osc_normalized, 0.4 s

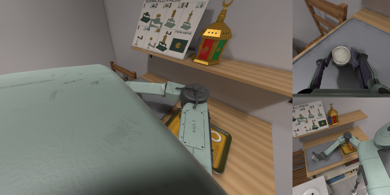R 413 664 39, 41 62 -67, 84 -55 0, 55. Base. Head 58 42. Camera 200 71 515, 39 63 -67, 85 -53 0

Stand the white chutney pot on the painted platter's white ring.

[0.004, -0.005, 0.092, 0.000, 0.000, 0.000, 0.22, 0.000, 0.000, 0.000, 0.000, 0.000]
